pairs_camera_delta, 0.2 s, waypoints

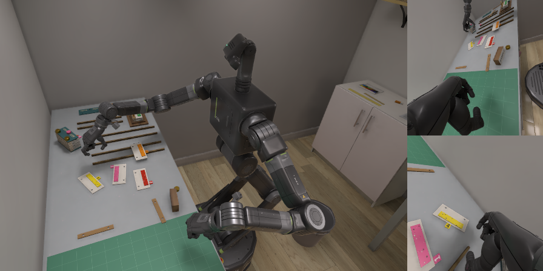R -532 83 1300, -7 80 59, -72 37 -59, 37, tips 15 11 112, 15 82 114, 6 44 75, -10 40 66, -21 39 60. L -13 351 936, -6 79 61, 89 31 -33, 13, tips 17 -27 106, 17 -67 108, 6 -43 74, -10 -40 66, -21 -39 60. Base. Camera 1811, 6 -79 -61

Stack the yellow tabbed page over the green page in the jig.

R: position x=-28 y=+80 z=-33 rotation rx=-0.1 ry=-3.0 rz=-1.8 grip=+1 thumb thumb_x=+0 thumb_y=+0 thumb_z=+0 middle middle_x=+0 middle_y=+0 middle_z=+0 ring ring_x=+0 ring_y=+0 ring_z=+0 little little_x=-1 little_y=+0 little_z=+0 | L: rotation rx=-0.3 ry=-0.3 rz=+0.3 grip=+1 thumb thumb_x=+0 thumb_y=+1 thumb_z=+1 index index_x=+0 index_y=+0 index_z=+1 middle middle_x=+0 middle_y=+0 middle_z=+0 ring ring_x=+0 ring_y=-1 ring_z=-1 little little_x=+0 little_y=+0 little_z=-1 | base forward=+0 left=+0 turn_left=+0.0
